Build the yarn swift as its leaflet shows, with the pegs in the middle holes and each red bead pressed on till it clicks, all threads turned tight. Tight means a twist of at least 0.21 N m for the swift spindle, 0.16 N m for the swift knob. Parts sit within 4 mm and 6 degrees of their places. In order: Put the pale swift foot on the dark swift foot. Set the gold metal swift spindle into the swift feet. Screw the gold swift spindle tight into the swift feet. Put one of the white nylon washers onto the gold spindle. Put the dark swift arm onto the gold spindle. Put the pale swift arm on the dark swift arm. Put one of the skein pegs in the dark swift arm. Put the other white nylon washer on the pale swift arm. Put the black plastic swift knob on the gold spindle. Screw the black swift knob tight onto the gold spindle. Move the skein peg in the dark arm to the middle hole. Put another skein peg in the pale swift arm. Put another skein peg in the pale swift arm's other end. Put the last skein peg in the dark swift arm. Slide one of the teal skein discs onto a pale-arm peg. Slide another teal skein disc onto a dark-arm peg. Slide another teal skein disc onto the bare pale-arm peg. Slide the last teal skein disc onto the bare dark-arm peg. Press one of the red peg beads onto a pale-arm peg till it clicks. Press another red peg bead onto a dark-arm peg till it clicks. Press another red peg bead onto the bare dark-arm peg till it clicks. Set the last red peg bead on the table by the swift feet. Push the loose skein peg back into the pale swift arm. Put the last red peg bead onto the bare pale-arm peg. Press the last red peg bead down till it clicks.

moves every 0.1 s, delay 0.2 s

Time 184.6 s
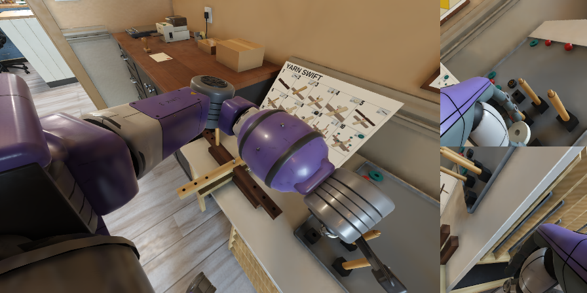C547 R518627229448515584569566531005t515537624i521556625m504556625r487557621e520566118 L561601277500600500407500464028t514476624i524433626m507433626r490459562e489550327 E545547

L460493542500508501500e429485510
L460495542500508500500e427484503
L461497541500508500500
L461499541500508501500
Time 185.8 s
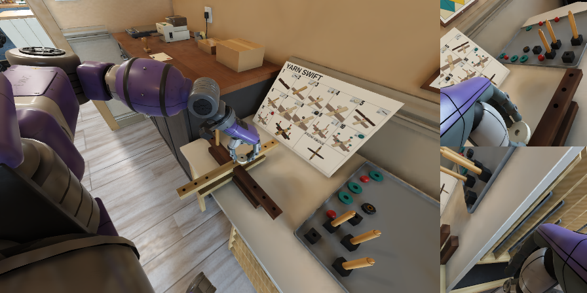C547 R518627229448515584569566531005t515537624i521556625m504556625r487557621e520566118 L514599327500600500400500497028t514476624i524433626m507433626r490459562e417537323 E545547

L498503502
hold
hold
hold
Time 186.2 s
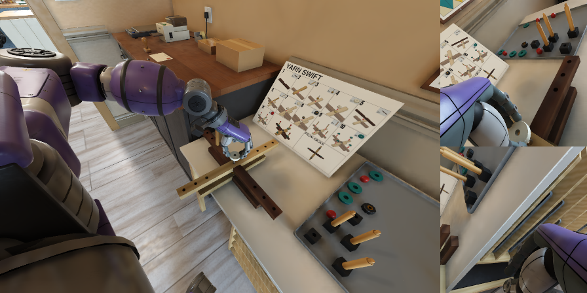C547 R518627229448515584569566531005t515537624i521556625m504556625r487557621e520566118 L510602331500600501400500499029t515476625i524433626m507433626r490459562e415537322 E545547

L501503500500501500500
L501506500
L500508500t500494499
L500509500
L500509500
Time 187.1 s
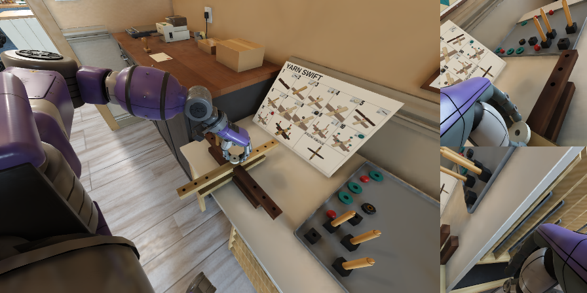C547 R518627229448515584569566531005t515537624i521556625m504556625r487557621e520566118 L510606331500600501400500500029t515476625i524433626m507433626r490459562e416538323 E545547

hold
hold
L500502500
L500505500
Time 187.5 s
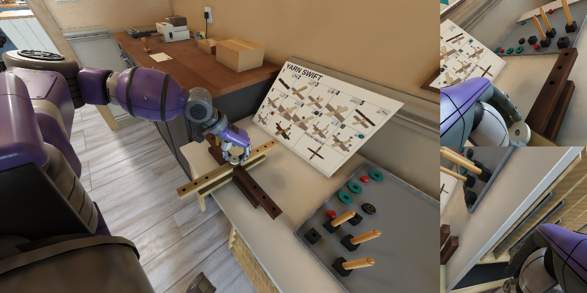C547 R518627229448515584569566531005t515537624i521556625m504556625r487557621e520566118 L510607331500600501400500500029t515476625i524433626m507433626r490459562e416538323 E545547

L500508500
L500509500
L500507500
L500504500
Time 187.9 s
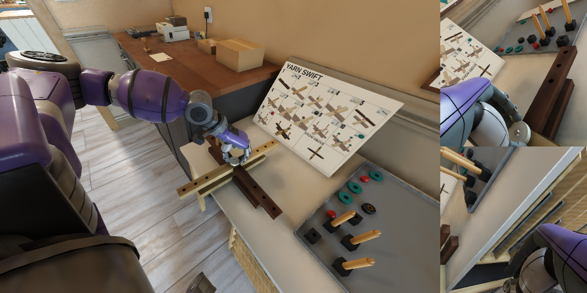C547 R518627229448515584569566531005t515537624i521556625m504556625r487557621e520566118 L510610331500600501400500500029t515476625i524433626m507433625r490459562e416539323 E545547

L500502500
hold
hold
Lt500497500i500502500m500501500
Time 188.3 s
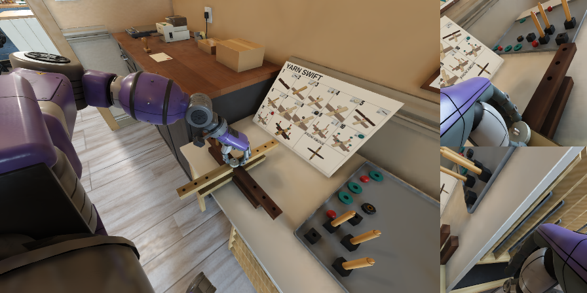C547 R518627229448515584569566531005t515537624i521556625m504556625r487557621e520566118 L511611331500600501400500500029t515476625i524433626m507433625r490459562e417539323 E545547

Lt501500500i500500501m500501500
Lt500501500i500499500m500499500
Lt500501500i500498500m500498500
Lt500502500i500497500m500497500
Li500497500m500497500
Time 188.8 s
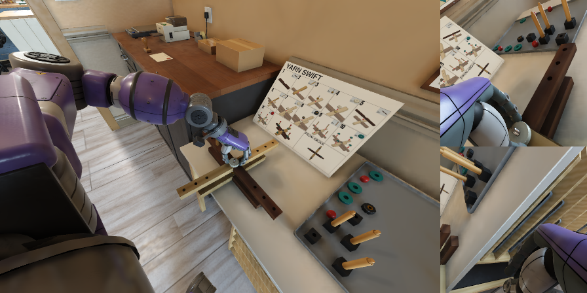C547 R518627229448515584569566531005t515537624i521556625m504556625r487557621e520566118 L510611331500600501400500500031t515478625i524432626m507432626r490459562e417539323 E545547

Li500496500
hold
Lt500499500i500497500
hold
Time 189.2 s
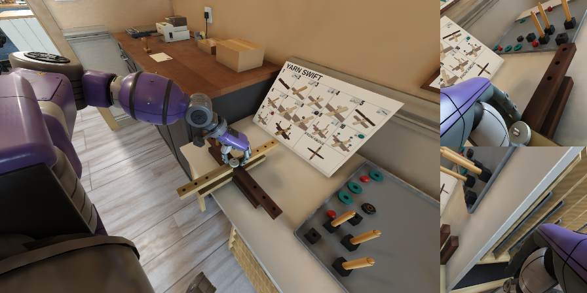C547 R518627229448515584569566531005t515537624i521556625m504556625r487557621e520566118 L510611331500600501400500500035t515480625i524430626m507429626r490459562e417539323 E545547

L500499500t500503500i500495500m500495500r500500501
L500497500i500496500r500501503
L500492500i500498500
L500485500r500501503
L500480501499500500500t500500499
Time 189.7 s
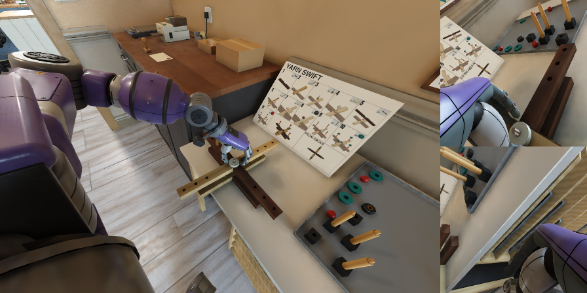C547 R518627229448515584569566531005t515537624i521556625m504556625r487557621e520566118 L510610331500600501400500500042t515482625i524424626m507425626r490459564e417539323 E545547

L500481501
L500488500
L500494500
hold
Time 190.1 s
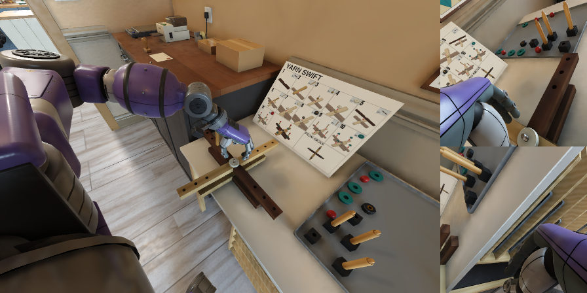C547 R518627229448515584569566531005t515537624i521556625m504556625r487557621e520566118 L510603331500600500400500500043t515482624i524424626m507424626r490460566e415538322 E545547

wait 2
E492502
E469507
E435515
E404523
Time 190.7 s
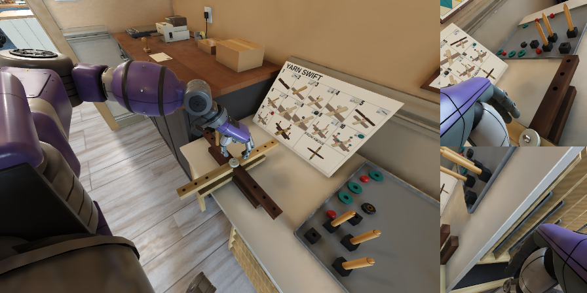C547 R518627229448515584568566531005t515537624i521556625m504556625r487557621e520566118 L510602331500600500400500500043t515482624i524424626m507424626r490460566e415538322 E545547

E385528
E386528
E405523
E439515
